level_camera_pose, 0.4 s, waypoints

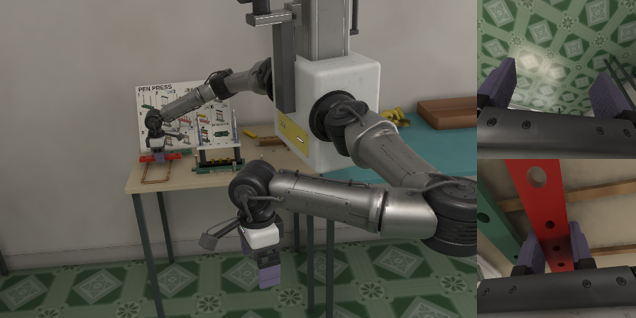R -397 834 1733, 0 100 0, 5 0 -100, 32. L -5 578 700, 0 100 0, -30 0 95, 94. Base. Camera 1628, -4 45 89, 100 8 0
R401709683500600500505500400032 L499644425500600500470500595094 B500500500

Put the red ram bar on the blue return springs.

R422679682500600500504500400000 L499645425
